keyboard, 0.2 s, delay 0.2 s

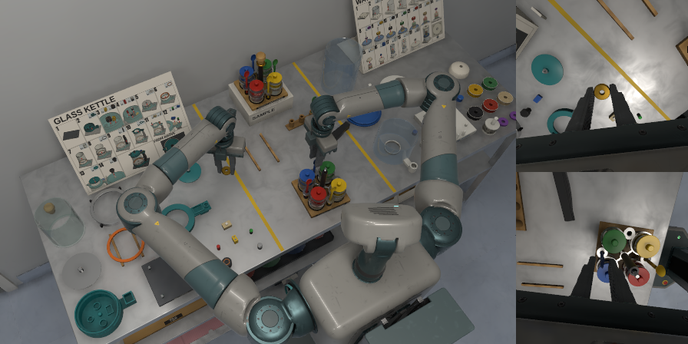R 188 1376 875, 0 100 0, 42 0 -91, 25. L -107 1377 837, 1 100 0, 99 -1 -15, 31. Base. Camera 2291, 0 86 51, 100 0 0

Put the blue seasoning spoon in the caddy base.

R> d3 r15 w39 q1 z2 L> d39 r17 s8 x9
